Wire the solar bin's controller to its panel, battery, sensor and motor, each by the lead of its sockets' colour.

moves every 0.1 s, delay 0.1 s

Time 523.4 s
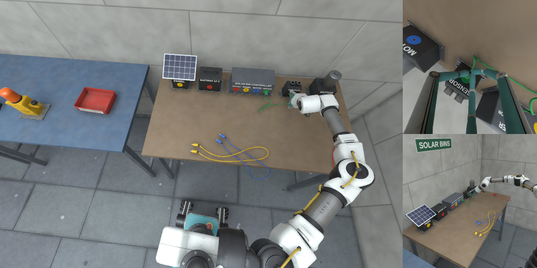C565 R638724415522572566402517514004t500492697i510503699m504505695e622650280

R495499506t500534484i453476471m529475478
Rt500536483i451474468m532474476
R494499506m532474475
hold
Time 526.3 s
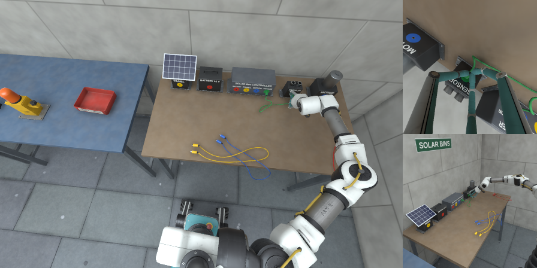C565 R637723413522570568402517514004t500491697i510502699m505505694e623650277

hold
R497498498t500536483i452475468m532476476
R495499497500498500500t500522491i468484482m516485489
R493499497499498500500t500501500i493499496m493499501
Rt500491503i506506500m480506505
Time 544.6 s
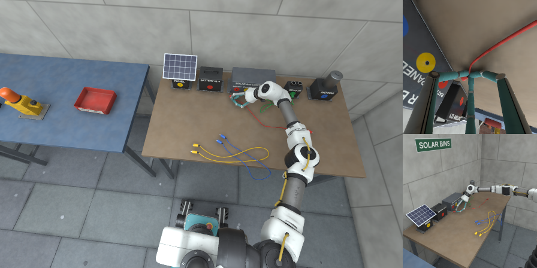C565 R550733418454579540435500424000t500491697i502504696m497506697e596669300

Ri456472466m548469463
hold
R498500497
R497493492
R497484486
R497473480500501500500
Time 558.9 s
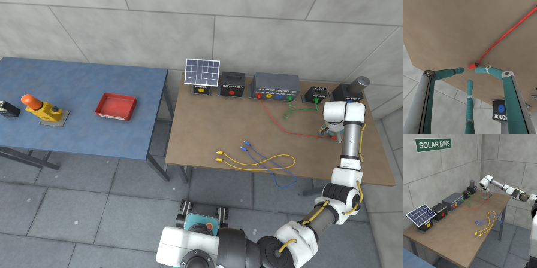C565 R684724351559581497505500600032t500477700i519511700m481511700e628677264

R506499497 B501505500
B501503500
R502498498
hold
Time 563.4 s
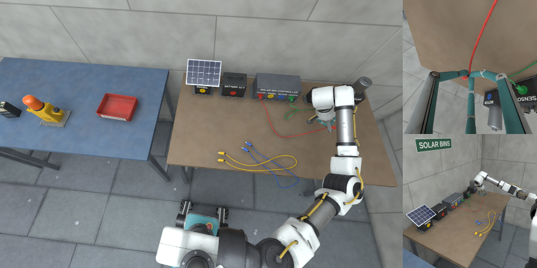C565 R664709358559580497505500600003t500490698i503504697m496507698e626667271

R439475512500476500500t500526489i475483485m528479483
R438479511500476500500
R438483512500476500500t500523491i478485488m524481486
R436488512499475501500t500521492i480486489m522482487
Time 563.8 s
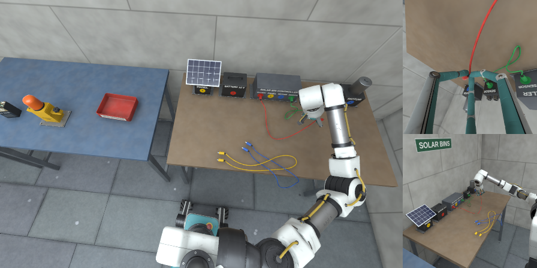C565 R645701364558580514477500597002t500490698i503504697m496507698e626667271

R436491513499475500500t500523491i478485488m524481486
R435496513500475500500t500521492i480486489m523482487
R434500514500476500500
R433506514500476501500
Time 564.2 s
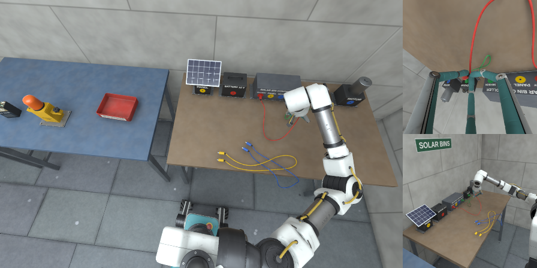C565 R624698369552581529451500587003t500490698i503504697m496507698e625668273

R433510514500476501500e491508510
R433514514500476501500
R435516514500477500500m522482487
R434519514500477500500
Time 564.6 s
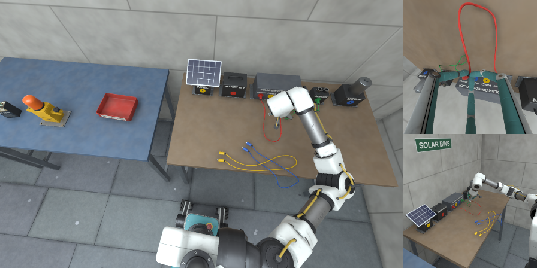C565 R601701375542581542429500570003t500490698i503504697m496507698e622670277

R435521514500477500500
R435522514500477500500
R436521514500477500500
R436521515500477501500
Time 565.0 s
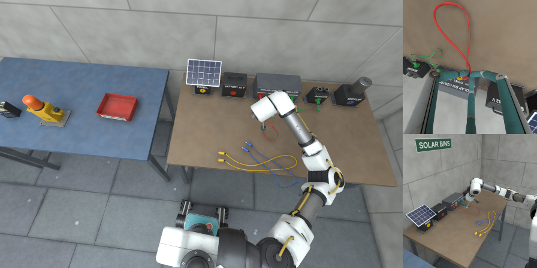C565 R582707380531581550415501552003t500490698i503504697m496507698e616675281

R436521515500477501500
R438522517500478501500
R442523518501480500500e480512514
R455524519501484500500
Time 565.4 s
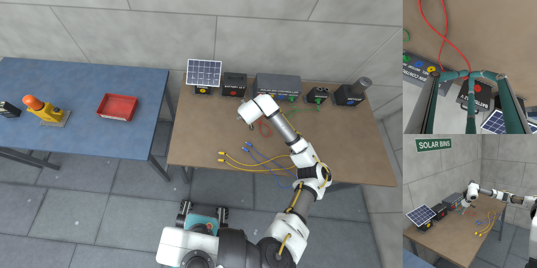C565 R560714385517581556404500528003t500490698i503504697m496507698e610680287

R470522519500489500500
R485515513
hold
hold
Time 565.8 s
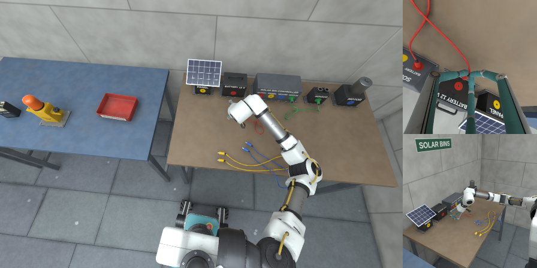C565 R546723392507581558401500511003t500490698i503504697m496507698e604683290

hold
R499498500
hold
R499498505501499500500
R501498514501498500500
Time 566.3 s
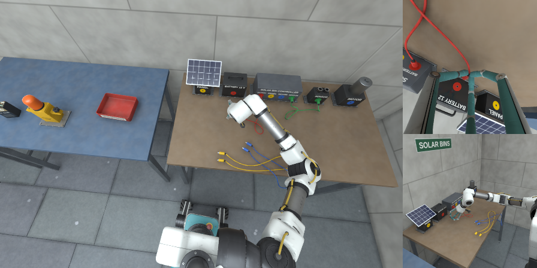C565 R545724393506581558401500510003t500490698i503504697m496507698e604683290

R502498525501497500500
R503497534501496500500
R503497536
R503498533501498500500m523482487
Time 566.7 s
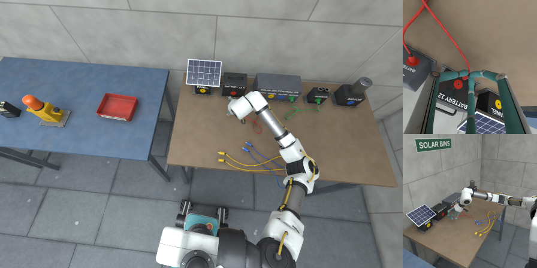C565 R546723400504581559400500507003t500490698i503504697m496507698e602682292

R502498526
R501498518
R501498512
R500499508
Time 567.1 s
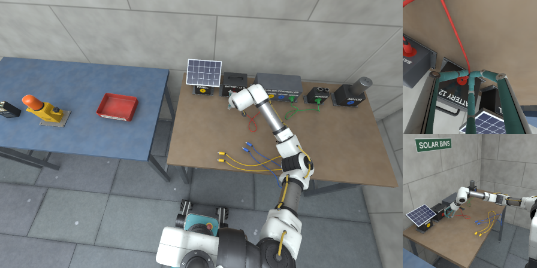C565 R547723410503581559400500506003t500490698i503504697m496507698e597681296

R499499506
R499499503501500499500
Rm522482487
Rt500523491i478485488m524481486
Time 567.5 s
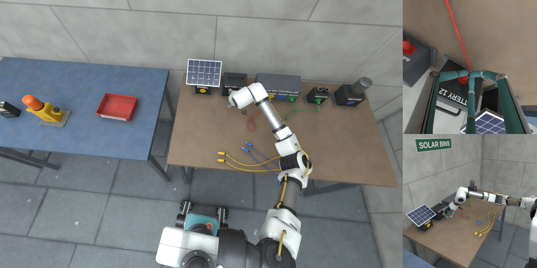C565 R547723412503580559400500506003t500490698i503504697m497507698e596680297

Rt500526489i474483485m527479483
Rt500529487i471481482m531477480
R500498501t500530487i469480482m532476479
R501499505t500530486i469480481
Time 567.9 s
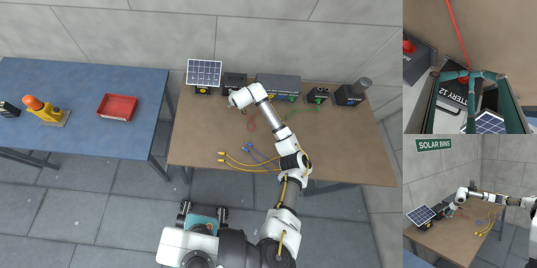C565 R547723412504580560400501505002t500490698i503504697m497507698e596680297

R501499510i469479480m533475478
R501499514t500530486
R501498517t500531486i467478480m534474477
R501498514t500532485i466478478m535474476
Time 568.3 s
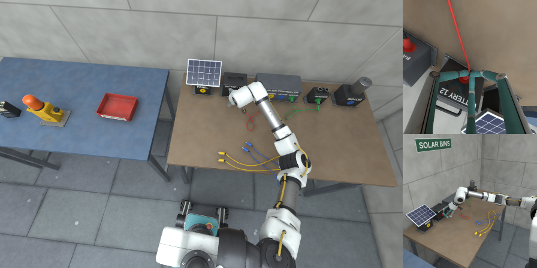C565 R548723415504580560400500506002t500491698i503504697m498508698e594680298

Rt500533484i462476476m536472474
R501498508t500534484i461475475m537471473
R500498504502499500500t500535483i459474473m538470472
Rt500536482i459474472m539470470
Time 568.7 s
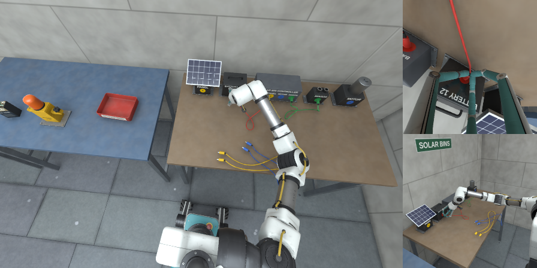C565 R548723416504581559400500506003t500492697i505505697m499508698e593680300

Rm539470471
hold
hold
R499498500
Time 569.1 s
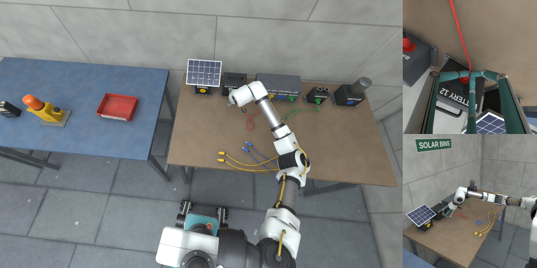C565 R548723415504581559400500506003t500492697i505505697m499508698e594680299

R499498497
R499498497
R498498497
hold
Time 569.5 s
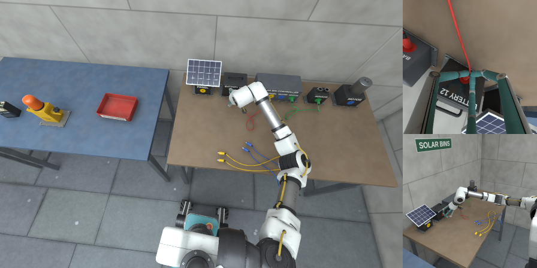C565 R548723414504580560400500506002t500492697i504505697m499508698e595680298

Rt500535483i460474473m538470471
hold
Rm538470472
Rm538471472
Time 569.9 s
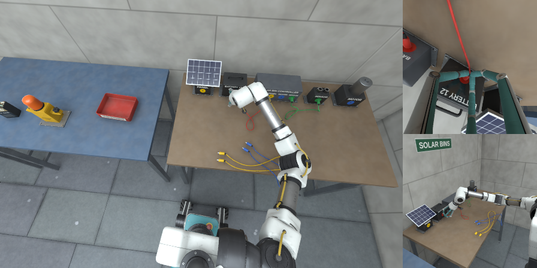C565 R548723414503580560400500505002t500492697i504505697m499508698e595680297

Ri461475474
Rt500535483
Rm537471472
hold
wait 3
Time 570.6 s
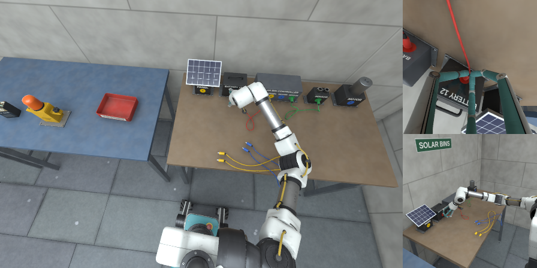C565 R548723414503580560400500505002t500492697i504504697m499507697e595680297

Ri460475473m538471472
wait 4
Rt500535483i461475474m537472473
Rt500525489i471482483m527479482
Rt500506498i493494496m504492496
Rt500492502i509504502m488501502
Rt500490502i512505502m486502502
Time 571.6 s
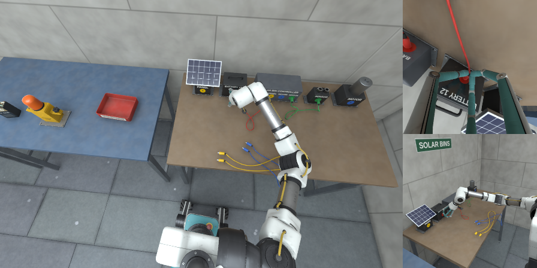C565 R547723414503580560400500505004t500490697i505504697m498508697e595680297

Rt500490502i514506503m488502502
Rt500495501i507503502m493502501
Rt500500501i501501500
Rt500502500i498499500m499500500
R499498499
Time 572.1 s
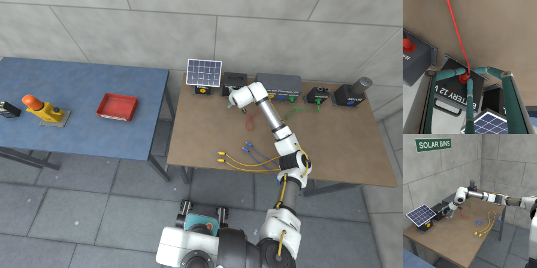C565 R547723414503580560400500505026t500481700i517510700m484509699e595680297

R499497498t500500499i499500500
R499492494t500499500i501500500
R499486489t500497500i502501500m498501500
R500479480500499500500t500496500i503502500m497502500
R502474470500497500500t500497500
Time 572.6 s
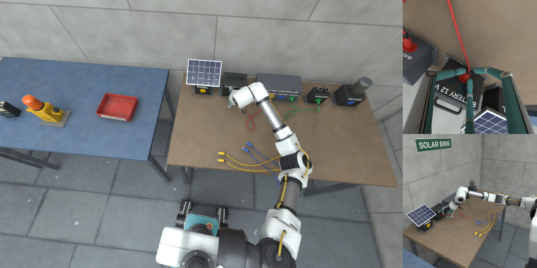C565 R548722413503580560400500505025t500481699i516509700m484509699e596680297

R507478456500493500500
R514485445500489500500
R519495437499485500500e551503453
R522500433499482500500
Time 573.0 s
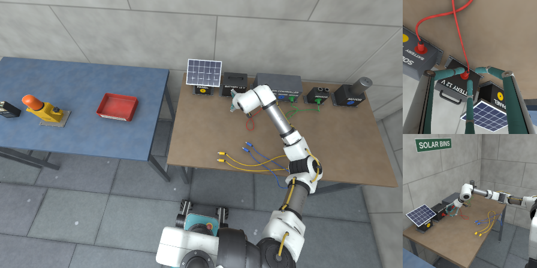C565 R549715403501580560400500501032t500478699i519511700m481511699e606679290

R523502432499481500500
R523503431499481500500
R523503431499481500500
R523503432499481500500
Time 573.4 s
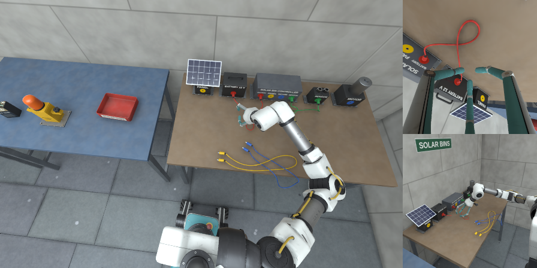C565 R556716379488580559402501479032t500477699i519511700m481511699e623680272

R523503432499480500500
R523503432499480500500
R522505433499481500500
R520508437499482500500
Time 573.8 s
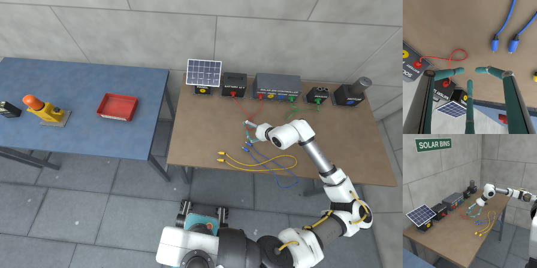C565 R563717359477580555408501460032t500477699i519511700m481511699e635677249

R514514451499485500500
R507518468499489500500
R501516484
R499509494500497500500
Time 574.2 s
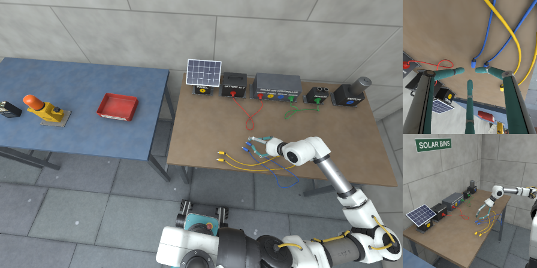C565 R568721339466581549418501442032t500477699i519511700m481511699e641671230

hold
hold
hold
R497505500499504500500t500497500i503501500m497501500
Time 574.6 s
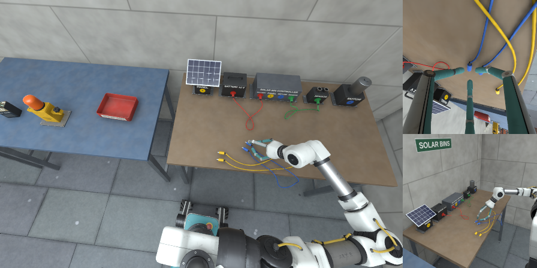C565 R568724337465581548420501440032t500477699i519511700m481511699e641670228

R494512501499508500500i503502500m497502500
R493520502499510500500
R494524502500509500500t500499500
R496522501500506500500
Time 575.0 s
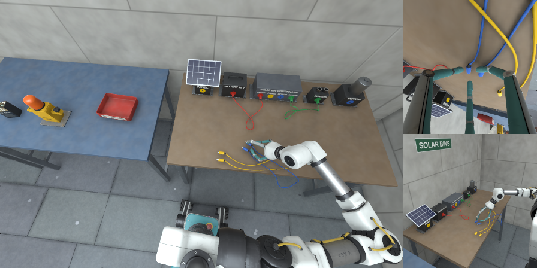C565 R568727338468581549416500446038t500475700i522513700m478513699e640672229

R497517500
R498512499i506501502
Rt500503500i505500503m502498500
Rt500508500i503497504m507496500
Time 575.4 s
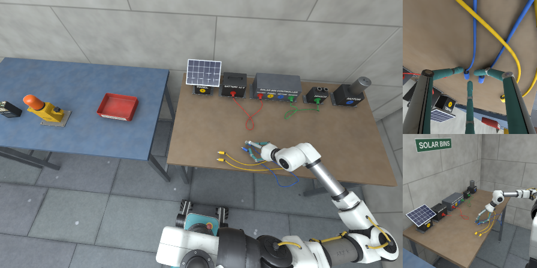C565 R567733339470581551413500450032t500474700i511511696m478513699e640674230

Rt500512500i500495504m510494500
Rt500512500i500495504m510494500
Rt500511500i503497503m505497500
Rt500502499m502499499
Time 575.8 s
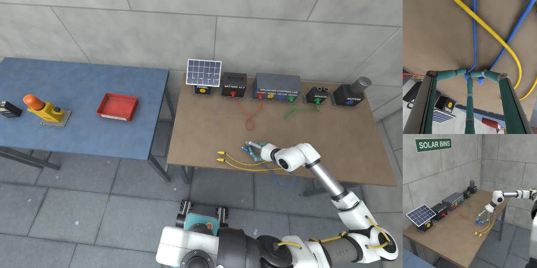C565 R567733339471581551413500450016t500482700i505507697m485509700e640674230

Rt500507497i496494498m509494496
Rt500510496i492492497m513492495
R498504499t500511497
Rt500511497i492494497m510492496
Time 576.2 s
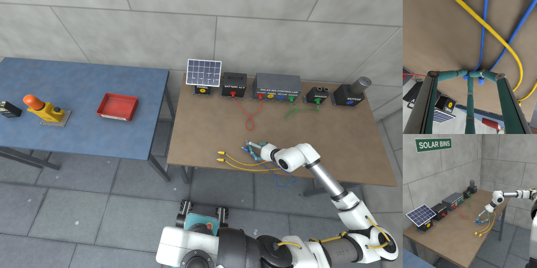C565 R568733339471581552413501450006t500486699i503503697m492507698e640674230

Rt500512497i491493496m511491496
Rt500514496i490493495m512491495
Rt500515496i489492494m513490494
R498497499t500516495i487491493m514489493
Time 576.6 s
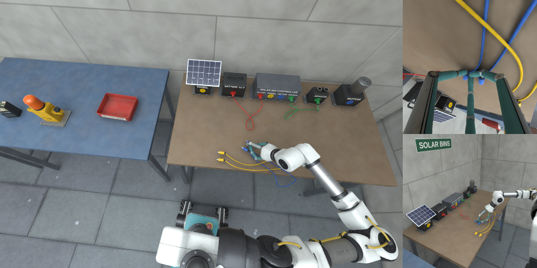C565 R568733339471580552413501450004t500487699i502503698m494506698e640674230

R498486499t500517495i486490493m515488493
R501472502499501501500t500517494i485490492m516487492e502489501
R508459508500504501500t500518493i483489491m517486491
R519459518500509500500t500519493i482488490m519486490
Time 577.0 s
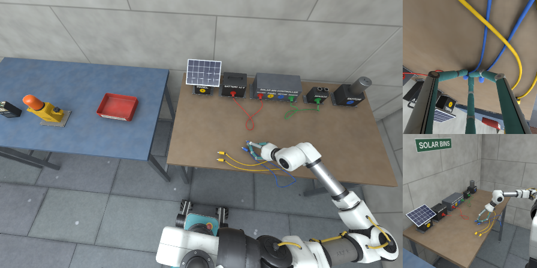C565 R567732338471581551413500450003t500488699i502503697m495507698e640673230

R531467530500514500500t500520492i481487489m520485489
R540477539499518500500t500521492i480486489m521484489
R547486544500520500500t500522492i478486488m522483488
R549492547500520499500t500523491i477485487m523483487
